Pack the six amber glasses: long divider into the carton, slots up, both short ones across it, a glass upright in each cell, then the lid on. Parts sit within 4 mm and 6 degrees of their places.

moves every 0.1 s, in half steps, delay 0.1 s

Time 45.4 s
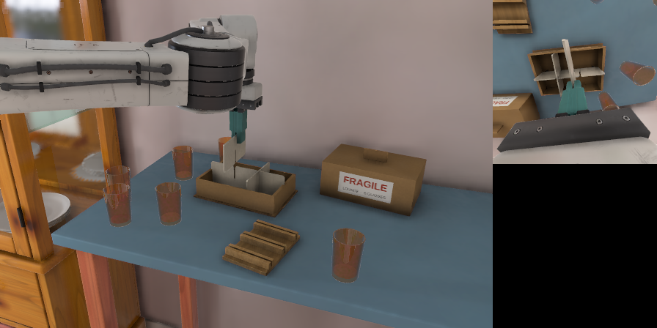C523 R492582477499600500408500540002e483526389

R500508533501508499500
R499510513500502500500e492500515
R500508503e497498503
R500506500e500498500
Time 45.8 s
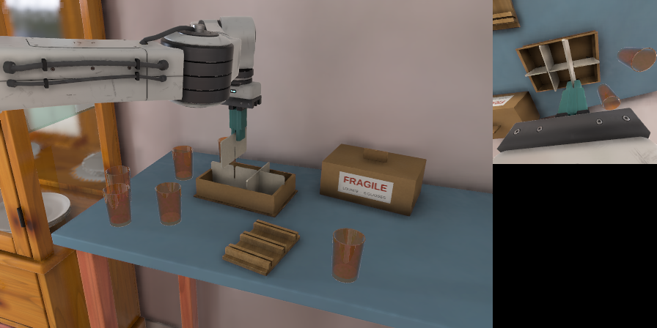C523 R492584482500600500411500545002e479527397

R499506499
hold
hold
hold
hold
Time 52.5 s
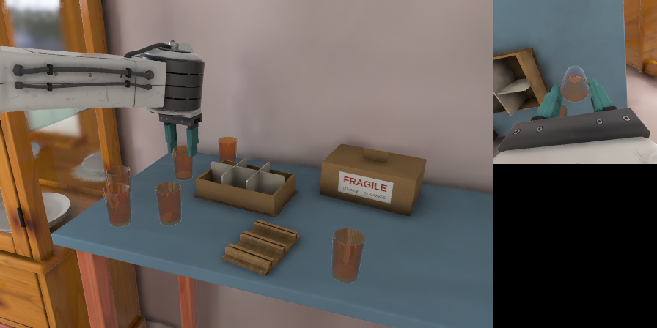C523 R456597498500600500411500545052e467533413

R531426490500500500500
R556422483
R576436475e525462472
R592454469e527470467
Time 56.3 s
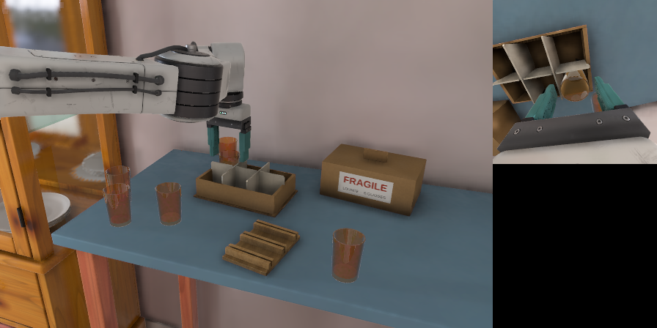C523 R486597488500600500411500545073e475533403

R478444467e526470459
R463460443e535482440
R449484422e538498421
R441496410
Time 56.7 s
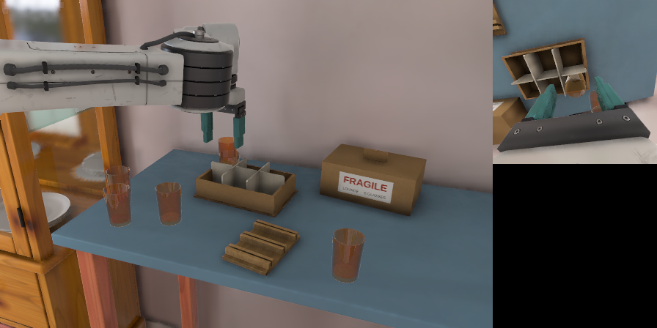C523 R481586482500600500411500545073e480528395

R440500406
R437502406
R437502406e519508428
R440506408
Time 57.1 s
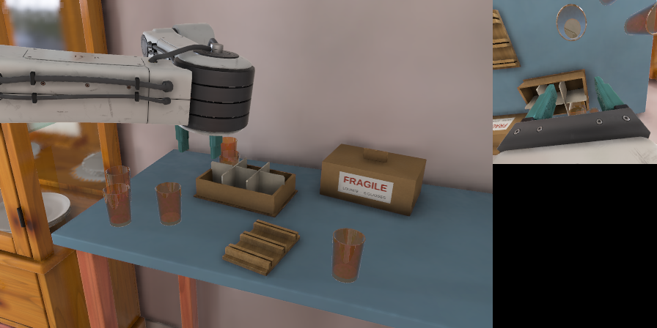C523 R469586463500600501411500545073e486531378

R446510417
R458518439
R472524462
R486522482
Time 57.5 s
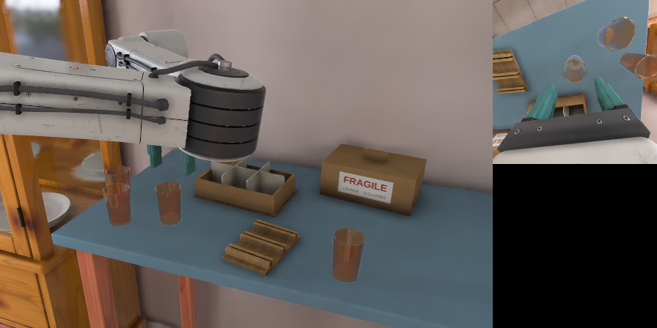C523 R458588446500600501411500545073e488534365

R495516493
R500508500
R501506501
hold
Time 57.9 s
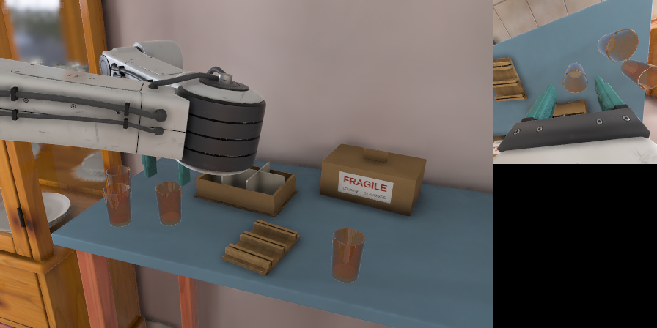C523 R456591444500600500411500545073e488536364

hold
hold
R500514500
R499530501
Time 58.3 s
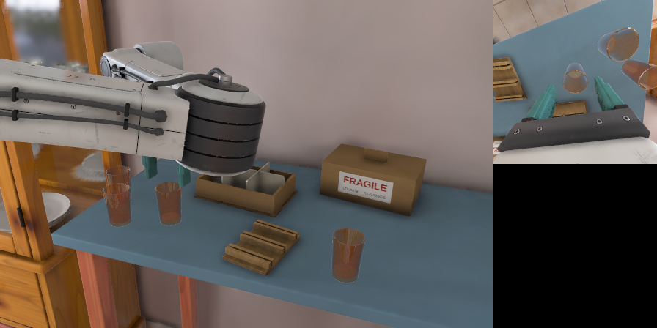C523 R456592444500600500411500545073e488537364

R497534500
R500528500e497510500
R501516499
hold
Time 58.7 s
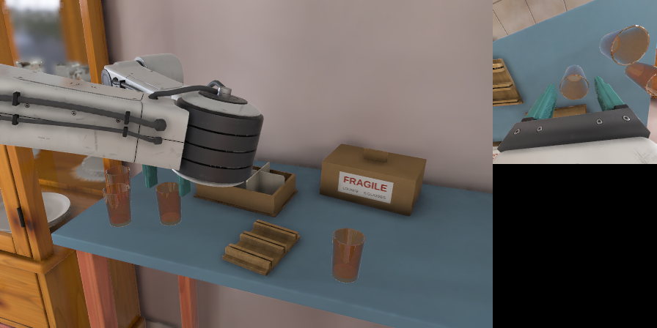C523 R456598444500600500411500545073e487540364

hold
hold
R500500500500500500475
hold
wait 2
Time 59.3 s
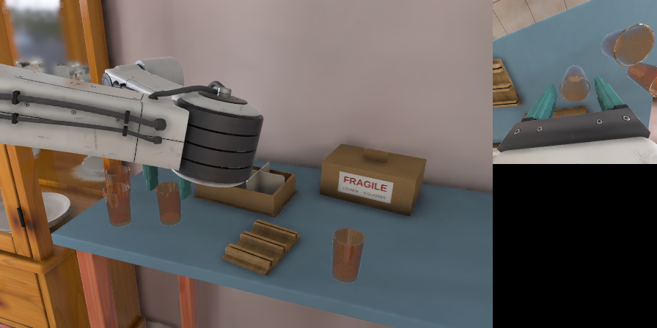C523 R456599444500600500411500545070e487540364

hold
hold
hold
hold
R502492504500500500495
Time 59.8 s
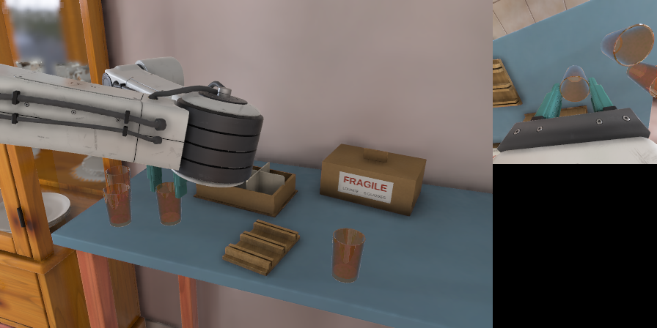C523 R456599444500600500411500545052e487540364

R509482514
R520468529
R531458541
R538450553
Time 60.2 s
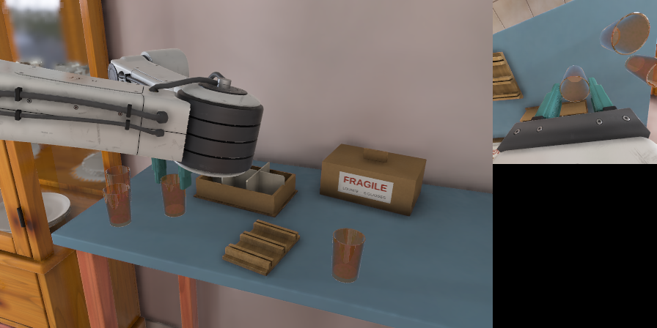C523 R459594448500600500411500545052e487538366

R543448560
R547446564e496454550
R549444565
R547446564
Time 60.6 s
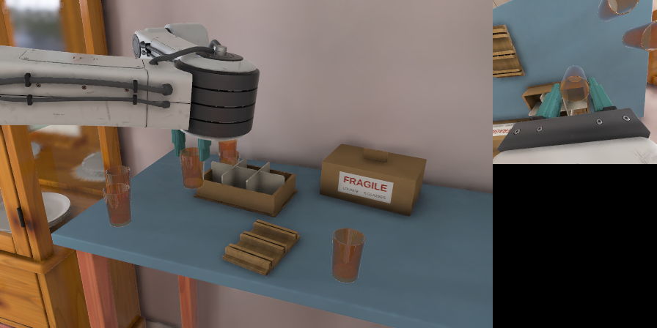C523 R469584461500600500411500545052e487531375

R543452560
R537464549
R529478537
R518494522
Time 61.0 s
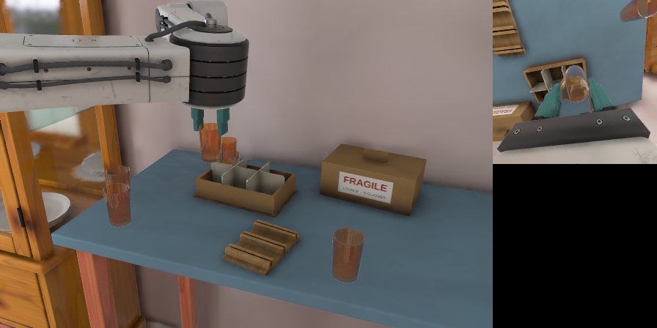C523 R478575473499600500411500545052e483524388

R508502509
R501506501
R500508500
hold
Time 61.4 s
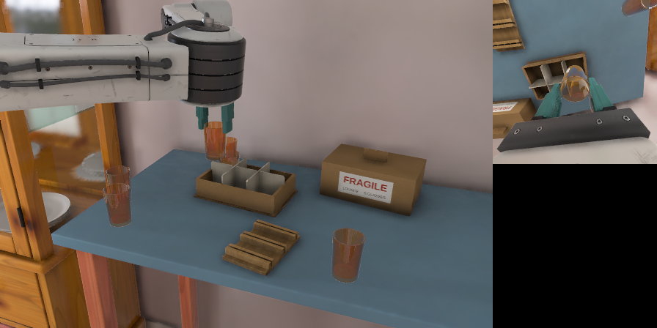C523 R479576474500600500411500545052e483524389

hold
hold
R500514500
R501530501e499514501
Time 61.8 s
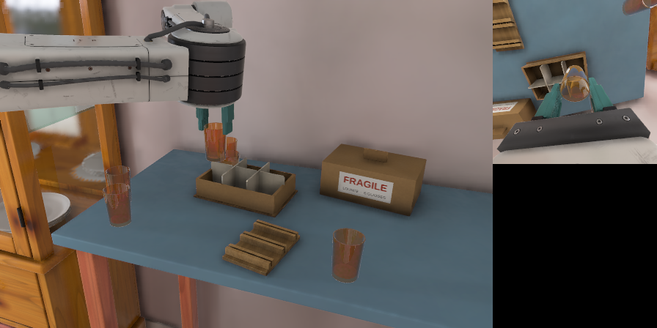C523 R479576475500600500411500545052e483524389

R500552500e499524499
R500564500e497532500
R500572500e496538502
R500568500e496536499
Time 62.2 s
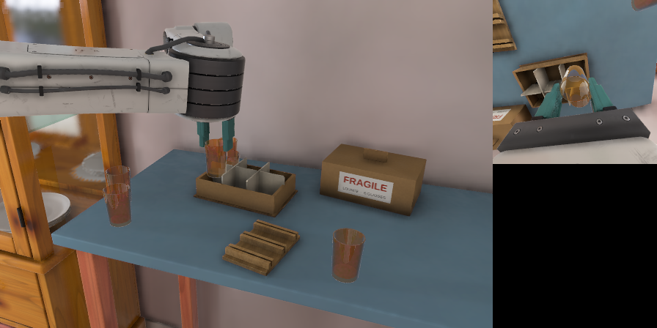C523 R479588475500600500411500545052e483529389

R500554500
R500534500
R499516499
hold
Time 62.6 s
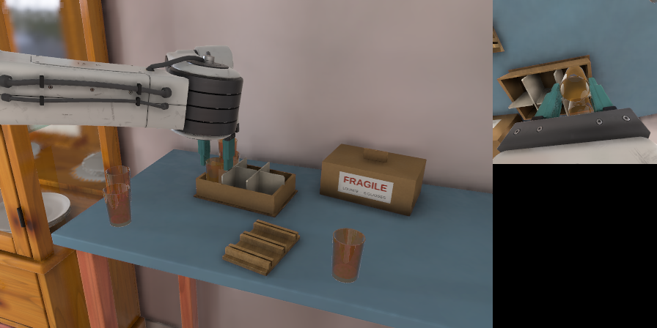C523 R479598475500600500411500545052e482535389

hold
R500498500500500500521
hold
hold
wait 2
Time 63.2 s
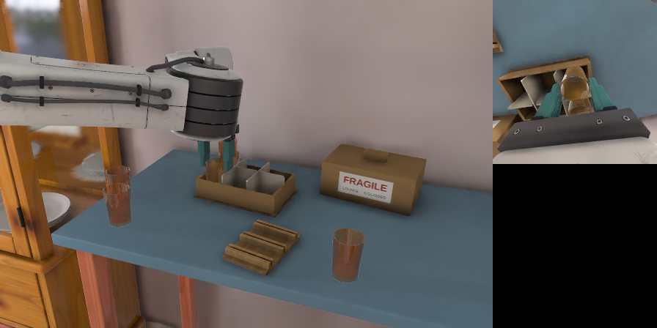C523 R479598475500600500411500545061e482536389

hold
hold
hold
R499490499
R496472499
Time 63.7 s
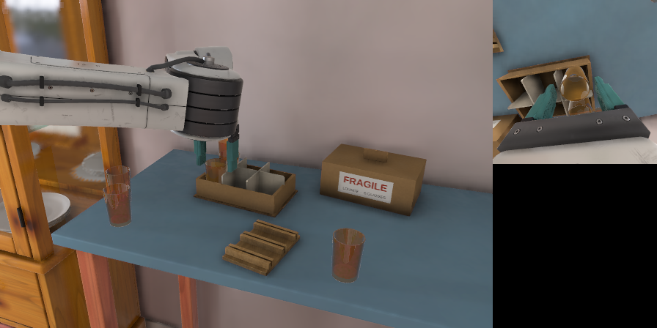C523 R479598475500600500411500545073e482536389

R483454495
R461446492
R433454488e504476498
R410470484e501484501
